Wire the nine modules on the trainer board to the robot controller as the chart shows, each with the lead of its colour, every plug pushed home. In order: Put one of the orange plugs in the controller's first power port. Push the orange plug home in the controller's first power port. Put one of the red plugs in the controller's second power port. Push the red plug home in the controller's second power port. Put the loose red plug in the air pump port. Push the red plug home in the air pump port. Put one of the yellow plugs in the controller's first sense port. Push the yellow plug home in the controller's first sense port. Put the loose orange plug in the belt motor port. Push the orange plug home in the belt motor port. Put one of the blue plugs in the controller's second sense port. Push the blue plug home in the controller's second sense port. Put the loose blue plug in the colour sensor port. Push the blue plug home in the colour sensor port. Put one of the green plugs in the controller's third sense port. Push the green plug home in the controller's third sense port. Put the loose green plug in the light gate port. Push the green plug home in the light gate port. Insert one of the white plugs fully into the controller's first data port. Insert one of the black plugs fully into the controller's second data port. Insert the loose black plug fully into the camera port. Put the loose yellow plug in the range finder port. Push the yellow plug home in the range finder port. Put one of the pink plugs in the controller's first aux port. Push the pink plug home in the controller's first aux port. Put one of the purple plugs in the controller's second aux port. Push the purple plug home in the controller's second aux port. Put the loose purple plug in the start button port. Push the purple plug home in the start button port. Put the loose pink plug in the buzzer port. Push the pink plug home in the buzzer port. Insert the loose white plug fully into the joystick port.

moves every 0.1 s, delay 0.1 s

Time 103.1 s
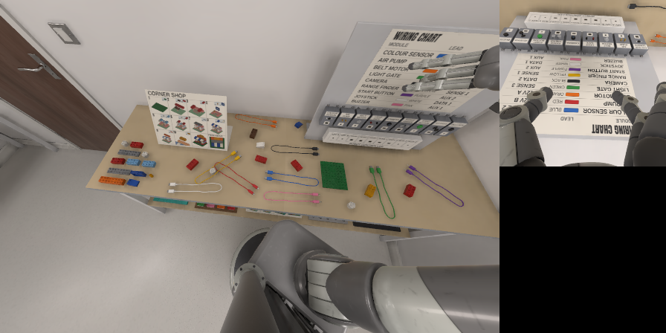C562 R652581365509574566401500513110t500432676i530625657m500566678r470625657e590528238 E537562

hold
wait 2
R499501500t500501500m500499500
R494505500497500501500t500510500m500491500
R487510500494499501500t500512500m500488500
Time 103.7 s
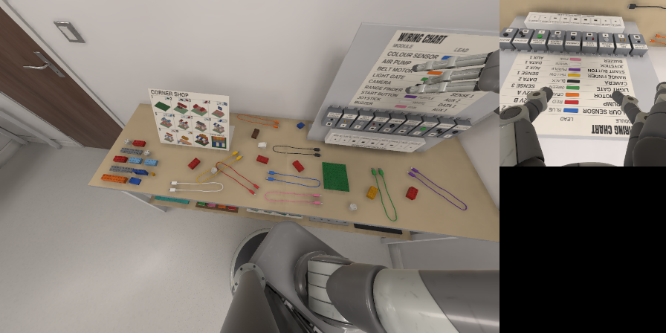C562 R653582364509575566401500514109t500433676i530625657m500565678r470625657e590528237 E538562

R475519500489498502500m500488500
R465527499484497503500t500506500m500488500
R455533501480496503500t500504500m500488494
R449537501479495503500t500505500m500488489
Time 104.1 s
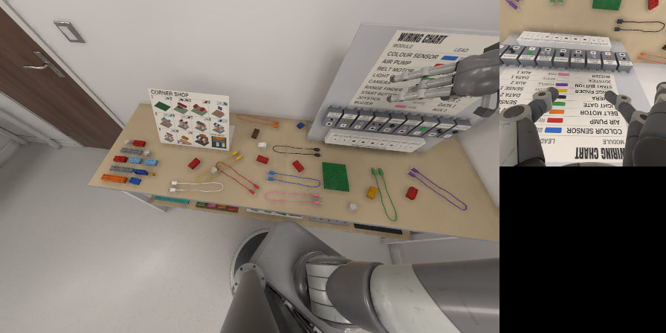C562 R640592363504586551401499511082t500444676i530625657m500549678r470625657e588528242 E538562

R444535502481493502500t500508500m500487484
R442531503485489501500t500512492m500489488
R439525506491486501500t500512488m500490493
R437521508496484502500t500512484m500491498
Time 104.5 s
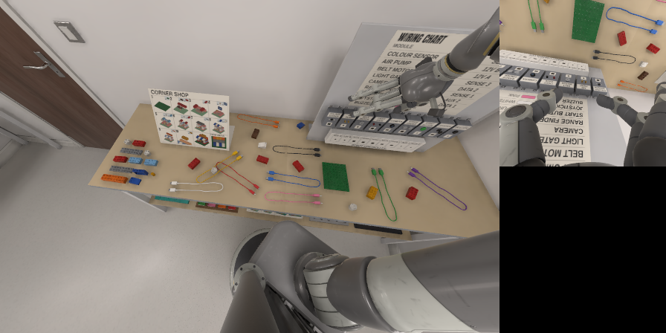C562 R615607364497596528400498497055t500454672i530625657m500532661r470625657e586528251 E538562

R436518508498482502500t500511488m500494499
R437517508499481502500t500508493m500495500
R438518510500482502500t500506498m500496500
R439520512500483502500t500504500
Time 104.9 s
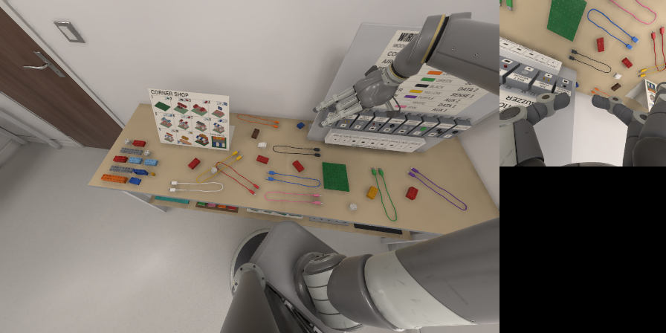C562 R587615368488597523405495470034t500468657i530625657m500525660r470625657e584528255 E538562

R446524517501485502500t500504501
R456529524503489503500t500505501
R467535533504493504500t500504500m500498499
R475540539505496504500t500506498i500495504m500492497r500495504
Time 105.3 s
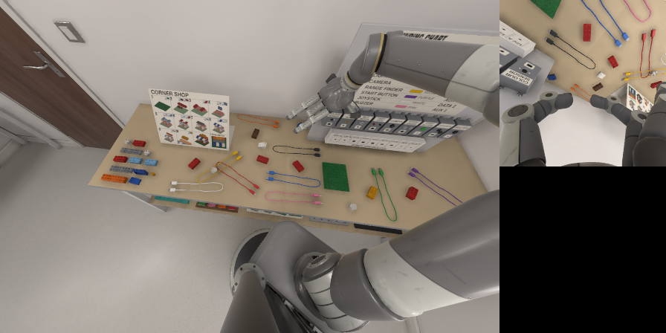C562 R564627376481596522413493452027t500472658i530625657m500522660r470625657e587532265 E538562

R480543544507498504500t500501499i500500501m500498499r500500501
R482544546508499505500t500504499i500497503m500495498r500497503
R483545546507499505500t500500501i500503498m500504502r500503498
R484546546507499504500
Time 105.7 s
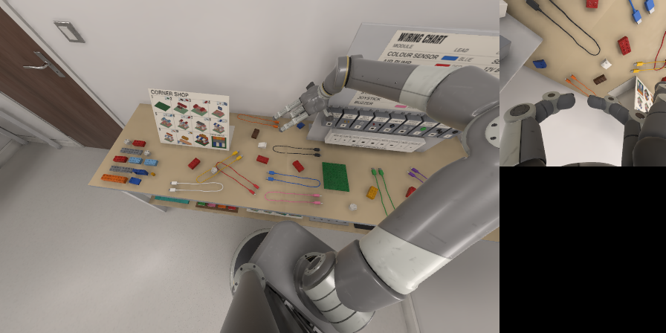C562 R554646396473592528415491448018t500476657i530623659m500517658r470623659e594546284 E538562

R483546546508500504500
R484545545508500504500
R486544542507500504500m500501500
R487544537506500503500
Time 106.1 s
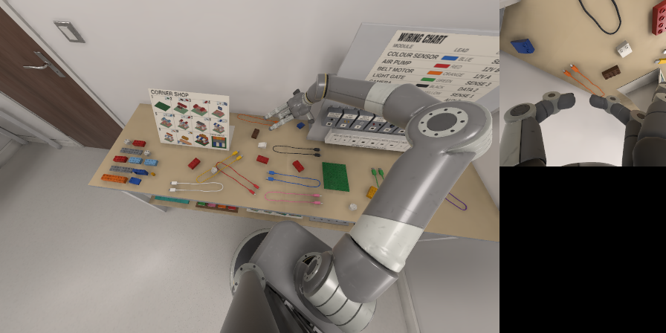C562 R546666416467588535417491445022t500476658i530625657m500521660r470624658e595565302 E538562

R490539528505501502500
R493532520503501501500
R498522512
R500514506
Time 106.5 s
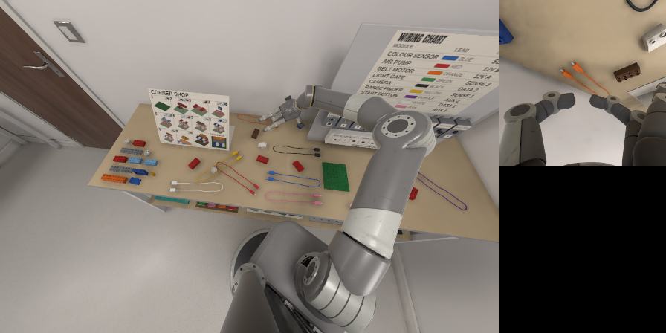C562 R541682427464585539417491444023t500476658i530625657m500522660r470624658e592581313 E538562

R501506502
R501501501
hold
hold
hold
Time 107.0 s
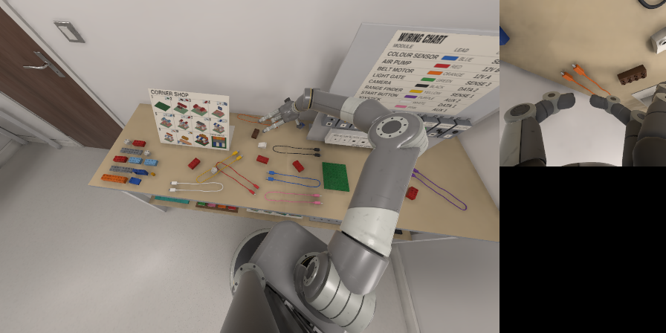C562 R541684428465585540417491445023t500476658i530625657m500522660r470624658e591584315 E538562

hold
R500504500t500493500m500507500
R500510501500500501500
R500519502m500506500
R500525502501500500500
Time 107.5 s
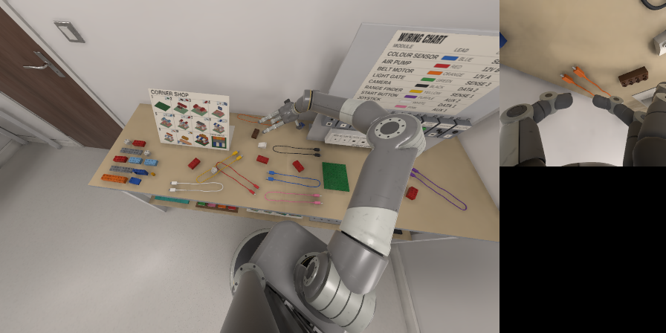C562 R541687428464585540417491445034t500470658i530625657m500528660r470624658e591586315 E538562

R498529503501500500500
R497530503
R498525505
R497518505
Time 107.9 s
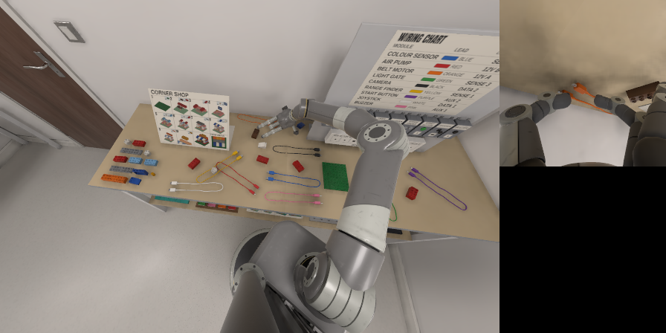C562 R540700430464584540417491445037t500469658i530625657m500529660r470624658e591594318 E538562

R497511504
R498508503
R499505502
R499505501
